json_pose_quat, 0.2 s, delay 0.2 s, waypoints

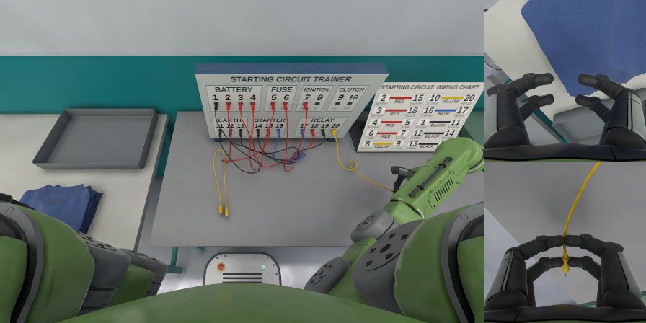R 348 -561 926, -3 -8 -100, 91 -41 1, 0, tips 18 -8 130, 18 5 130, -18 10 129, -18 -10 129. L 247 643 978, 7 -3 -100, 44 90 0, 33, tips 18 25 131, 18 -24 131, -18 -24 131, -18 24 131. Base. Head 0 60. Camera 98 1 1596, 50 0 -87, 0 -100 0
{"right": {"position": [0.348, -0.561, 0.926], "rotation": [0.025, 0.839, 0.543, -0.034], "gripper": 0.000, "thumb": [0.018, -0.008, 0.130], "index": [0.018, 0.005, 0.130], "middle": [-0.018, 0.010, 0.129], "ring": [-0.018, -0.010, 0.129]}, "left": {"position": [0.247, 0.643, 0.978], "rotation": [0.036, 0.228, 0.973, -0.008], "gripper": 0.033, "thumb": [0.018, 0.025, 0.131], "index": [0.018, -0.024, 0.131], "middle": [-0.018, -0.024, 0.131], "ring": [-0.018, 0.024, 0.131]}, "base": [0.000, 0.000, 0.000], "head": [0.001, 1.047]}

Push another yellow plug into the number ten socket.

{"right": {"position": [0.375, -0.532, 0.956], "rotation": [0.024, 0.738, 0.674, -0.031], "thumb": [0.018, 0.010, 0.116], "index": [0.018, -0.021, 0.108], "middle": [-0.018, -0.015, 0.111], "ring": [-0.018, 0.016, 0.111]}, "left": {"position": [0.247, 0.643, 0.977], "middle": [-0.018, -0.025, 0.131]}, "head": [0.010, 1.040]}
